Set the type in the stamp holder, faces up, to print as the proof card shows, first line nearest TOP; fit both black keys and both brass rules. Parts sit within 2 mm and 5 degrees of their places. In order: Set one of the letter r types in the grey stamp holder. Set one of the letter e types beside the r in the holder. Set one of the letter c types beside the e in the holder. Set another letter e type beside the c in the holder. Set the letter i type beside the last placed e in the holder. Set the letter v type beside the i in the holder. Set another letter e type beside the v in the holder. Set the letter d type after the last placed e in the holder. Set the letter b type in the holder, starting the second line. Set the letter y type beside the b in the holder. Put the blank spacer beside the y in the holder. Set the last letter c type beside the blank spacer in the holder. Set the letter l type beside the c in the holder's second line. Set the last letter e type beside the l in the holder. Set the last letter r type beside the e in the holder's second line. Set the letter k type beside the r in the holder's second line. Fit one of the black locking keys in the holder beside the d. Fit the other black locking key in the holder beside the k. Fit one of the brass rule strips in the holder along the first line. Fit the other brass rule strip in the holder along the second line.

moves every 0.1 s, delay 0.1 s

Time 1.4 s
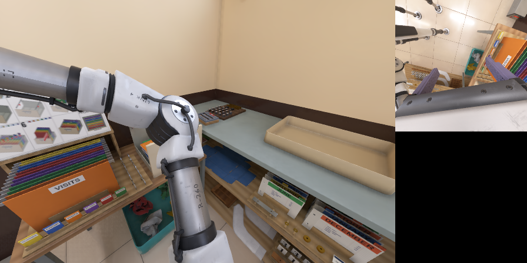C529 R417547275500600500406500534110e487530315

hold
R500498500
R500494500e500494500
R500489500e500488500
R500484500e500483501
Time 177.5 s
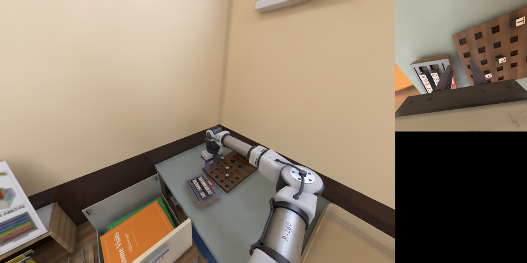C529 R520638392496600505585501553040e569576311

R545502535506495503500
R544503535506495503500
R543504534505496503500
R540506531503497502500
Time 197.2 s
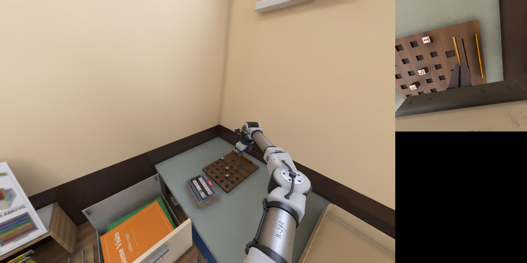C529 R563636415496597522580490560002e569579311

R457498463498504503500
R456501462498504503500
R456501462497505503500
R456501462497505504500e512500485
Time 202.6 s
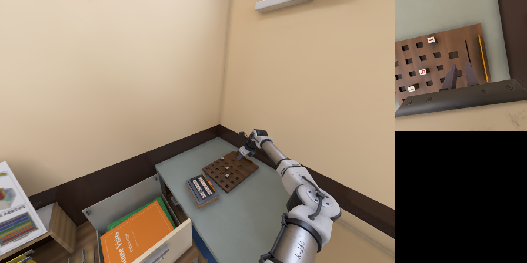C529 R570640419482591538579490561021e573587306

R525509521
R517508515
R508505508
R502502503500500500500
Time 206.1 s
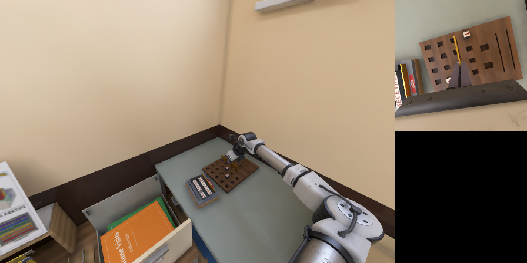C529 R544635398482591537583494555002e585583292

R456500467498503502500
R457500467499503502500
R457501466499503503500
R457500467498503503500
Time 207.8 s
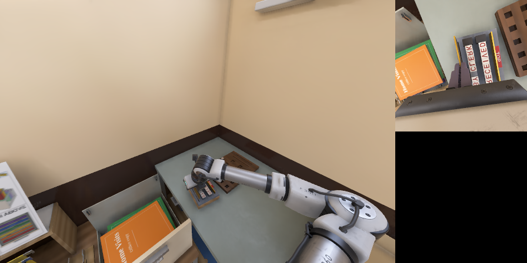C529 R494638359480591535588501548002e584578292

R500505500
R501506500
R500506500
R500505500
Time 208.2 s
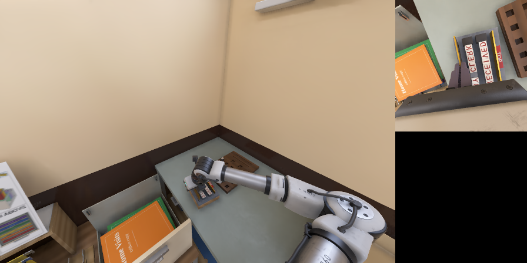C529 R495640359480591535588501548002e584579292

R500505500
R500506500
R500506500
R500505500
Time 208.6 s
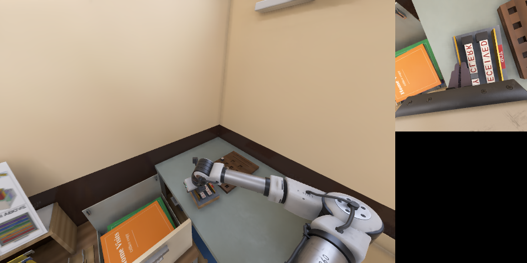C529 R494643359480591535588501548002e584580292

R500505500
R500506500
R500506500
R500505500500500500510
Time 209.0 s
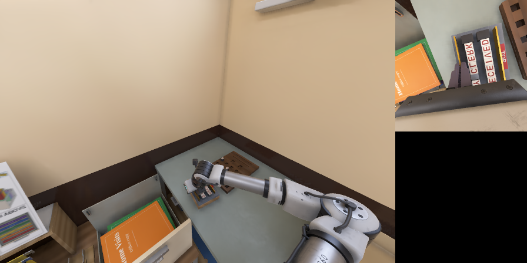C529 R494645359480591535588501548002e584581293

hold
hold
hold
hold
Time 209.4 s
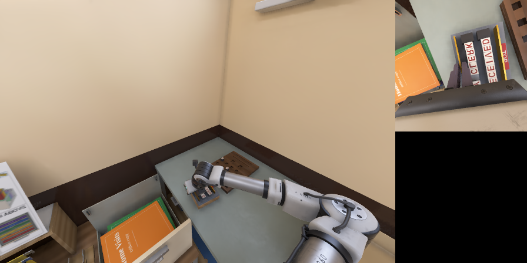C529 R494646359480591535588501547012e584582293

hold
hold
hold
hold
hold
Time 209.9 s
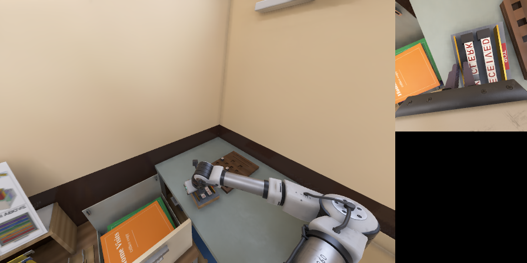C529 R494646359480591535588501548012e584582293

R500490500
R500480500500500500540
R501471498500500500540
R502466496500500500540
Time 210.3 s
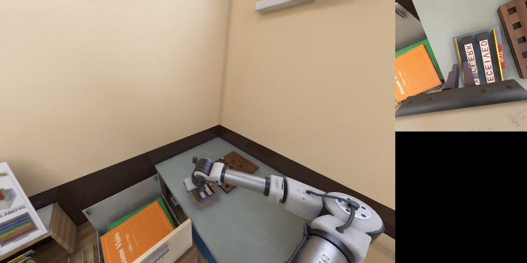C529 R494640359480591535588501548012e584580292

R504468493500500500540
R505473491500500500540
R504479492500500500540
R503485494500500500540
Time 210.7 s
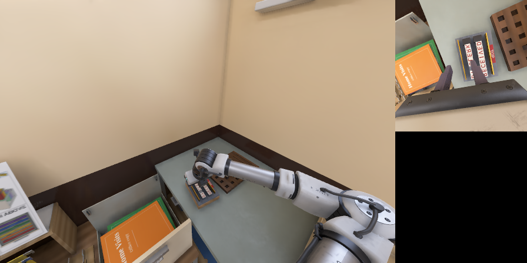C529 R496628356480591536588501548051e586573289

R502492497499500500540
R501498499499500500528
R500500500500500500500
hold
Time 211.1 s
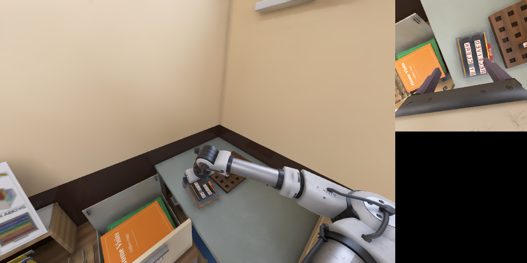C529 R497625355480592535588501547100e586571287

hold
hold
hold
hold
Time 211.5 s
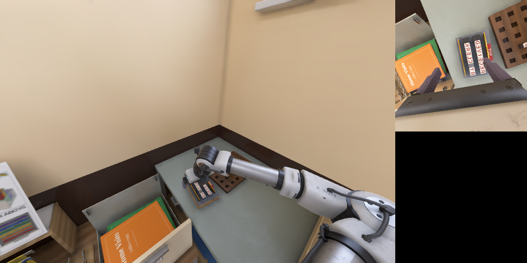C529 R497625355480591535588501547100e586571287

hold
hold
hold
hold
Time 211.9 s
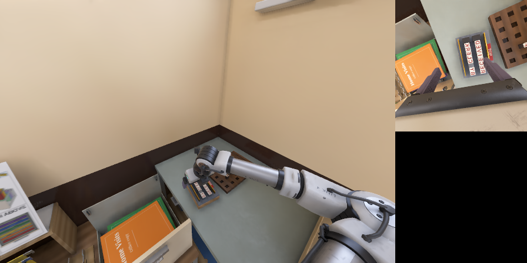C529 R497625355480591535588501547100e586571287

done
